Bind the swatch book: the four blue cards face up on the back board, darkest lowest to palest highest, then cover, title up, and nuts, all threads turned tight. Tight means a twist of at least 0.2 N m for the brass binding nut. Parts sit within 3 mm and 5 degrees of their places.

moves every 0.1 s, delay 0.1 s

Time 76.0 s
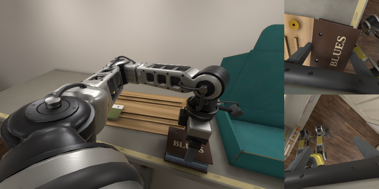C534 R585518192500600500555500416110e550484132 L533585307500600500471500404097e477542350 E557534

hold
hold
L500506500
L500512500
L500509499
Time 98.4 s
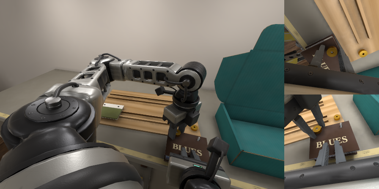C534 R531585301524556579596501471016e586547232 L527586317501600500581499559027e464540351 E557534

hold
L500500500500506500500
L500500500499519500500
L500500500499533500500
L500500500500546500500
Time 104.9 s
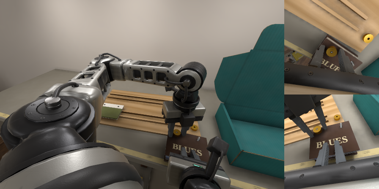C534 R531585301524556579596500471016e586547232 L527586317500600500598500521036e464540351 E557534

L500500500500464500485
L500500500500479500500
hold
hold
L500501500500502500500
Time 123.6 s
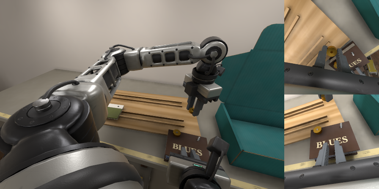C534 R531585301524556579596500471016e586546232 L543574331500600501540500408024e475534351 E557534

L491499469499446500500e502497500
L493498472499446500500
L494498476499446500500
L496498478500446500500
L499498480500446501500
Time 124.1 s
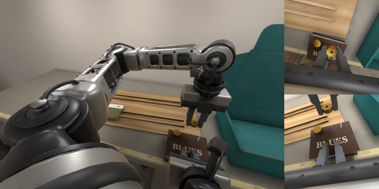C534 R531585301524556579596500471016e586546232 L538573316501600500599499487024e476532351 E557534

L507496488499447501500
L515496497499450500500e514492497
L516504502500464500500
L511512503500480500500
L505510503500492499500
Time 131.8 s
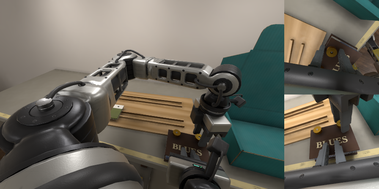C534 R531585301524556579596500471016e586547232 L544586312500600500510500401035e483537350 E557534

L500500500500443500500e501497500
L500500501500443500500
L500500501500442500500
L500500500500442500500
L501500500500443500500
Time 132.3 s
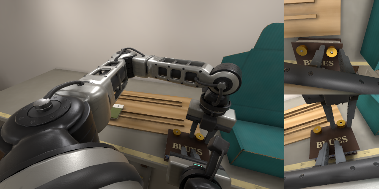C534 R531584301524556579596501471016e586546232 L544585312500600500593500463035e483535350 E557534

L501500500500445500500
L500501500500454500500
L500501500500466500485e500498500
L500500501500481500500
hold
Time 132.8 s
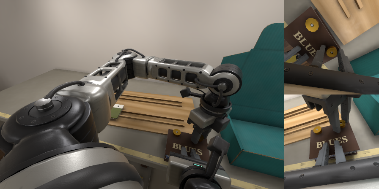C534 R531584301524556579596500471016e586546232 L544585312500600500586500551025e483536350 E557534

L500500501500499500500
L500500501500502500500
L500500501500513500500
L500500501500527500500
L500500501500542500500
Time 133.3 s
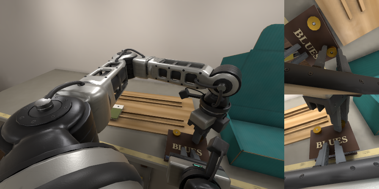C534 R531585301524556579596501471016e586546232 L544586312500600500587500549025e483536350 E557534

L500500501500552500500
L500500501500556500500
L500500501500557500500e500496500
L501500501500558500500
L501500501500558500500
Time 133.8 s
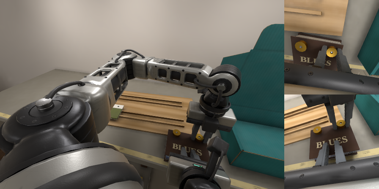C534 R531585301524556579596501471016e586546232 L544585312500600500591500458025e483536350 E557534

L501500501500557500500
L501500501500557500500
L501500500500557500500
L501500500500557500500
L501500500500558500500e501496500
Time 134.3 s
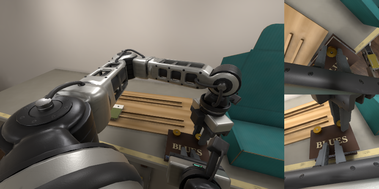C534 R531584301524556579596500471016e586546232 L544585312500600500504500400025e483536350 E557534

L501500500500558499500
L501500500500557499500
L501500500500557500500
L501500500500558500500
L501500500500558500500
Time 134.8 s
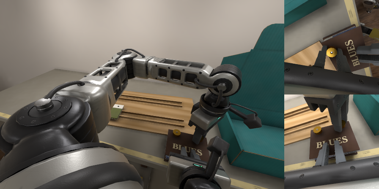C534 R531584301524556579596500471016e586546232 L544585312500600500413500450025e483536350 E557534

L500500500500557500500
L500500500500557500500e500497500
L500500500500557500500
L500500500500557500500
L500500500500558501500
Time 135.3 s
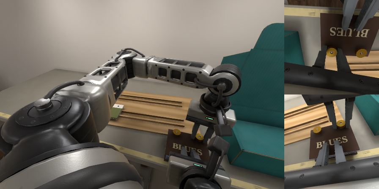C534 R531584301524556579596501471016e586546232 L544585312500600500416500554025e483535350 E557534

L500500500500558501500
L500500500500557500500
L500500500500555500500e500497500
L500500500500547500500
L500500500500535500500
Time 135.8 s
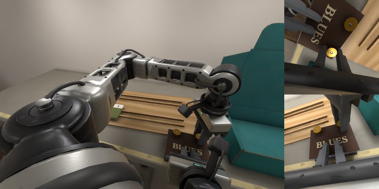C534 R531584301524556579596500471016e586546232 L544585312500600500498500600025e483536350 E557534

L500500500500519500500
hold
hold
L500500500500500500511
hold
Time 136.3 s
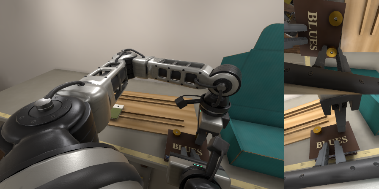C534 R531584301524556579596501471016e586546232 L544585312500600500540500592025e483536350 E557534

hold
hold
L500500501500498500500
L500500501500487500500
L500500501500473500500
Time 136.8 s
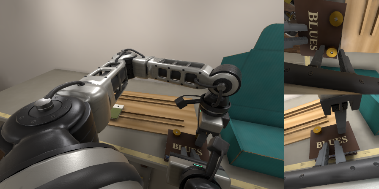C534 R531584301524556579596501471016e586546232 L544585312500600500537500593036e483536350 E557534

L500501500500458500500
L501501500500448500500
L501500500500444500500
L500500501500443500500e500497500
L500501501499442500500
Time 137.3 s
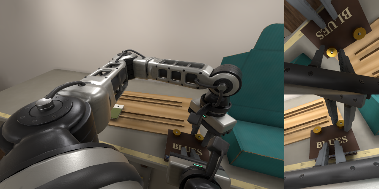C534 R531584301524556579596500471016e586546232 L544585312500600501451500587036e483537350 E557534

L500500500499442500500
L500500500500443500500
L500500500500443500500
L500501500500443500500e500499500
L500501501500443500500
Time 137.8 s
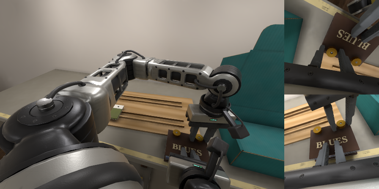C534 R531585301524556579596500471016e586547232 L544586312500600500400500496036e483537350 E557534

L501500501500443500500
L500500500500442500500
L500500500500442500500e501496500
L500500500500443500500
L500500501500443500500
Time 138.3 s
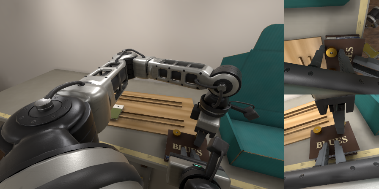C534 R531584301524556579596501471016e586546232 L544585312500600500457500410036e483535350 E557534

L500500501500443500500
L500501500500443500500
L501500500500443500500
L501500500500443500500
L500500500500442500500
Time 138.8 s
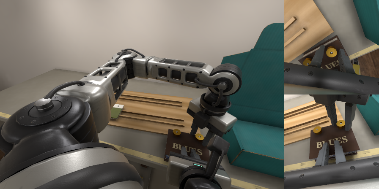C534 R531584301524556579596500471016e586546232 L544585312500600500560500420036e483536350 E557534

L500500500500442500500e500497500
L500501501500443500500
L500501501500443500500
L500500500500445500500
L500500500500454500500
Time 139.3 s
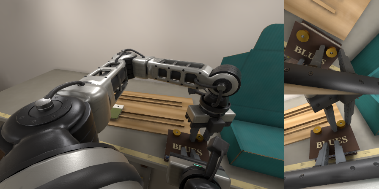C534 R531584301524556579596500471016e586546232 L544586312500600500599500517036e483536350 E557534

L500500500500465500485
L500500500500481500500
hold
hold
L500501500500502500500
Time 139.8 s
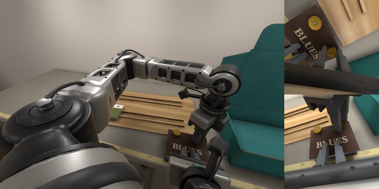C534 R531584301524556579596500471016e586546232 L544585312500600500583499556025e483536350 E557534

L500501500500513500495
L500501500500527501500e501497500
L500501500500542501500
L500501500500552500500
L500501500499556500500
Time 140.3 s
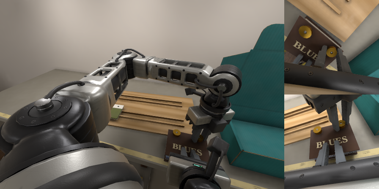C534 R531585301524556579596500471016e586546232 L544586312500600501599500510025e483536350 E557534

L500501500500557500500
L500501500500557500500
L500501500500558500500e500497500
L500501500500558501500
L500501500500557501500
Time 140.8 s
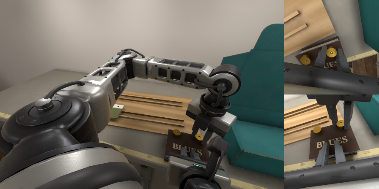C534 R531584301524556579596501471016e586546232 L544585312500600500555500416025e483536350 E557534

L500501500500557500500
L500501500500557500500
L500501500500557500500
L500501500500558500500e500497500
L500501500500558500500
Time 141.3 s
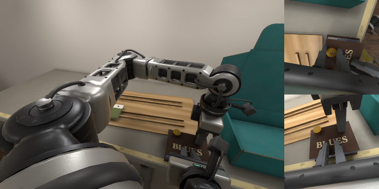C534 R531584301524556579596501471016e586546232 L544585312500600500452500412025e483536350 E557534

L500501501500557500500
L500501501500557500500
L500501501500557500500
L500501501500557500500
L500501501500557500500
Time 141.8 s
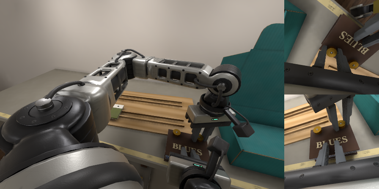C534 R531584301524556579596501471016e586546232 L544585312500600500400500503025e483536350 E557534

L500501501500558500500e500497500
L500501501500558500500
L500501501500557500500
L500501500500557500500
L501501500500557500500
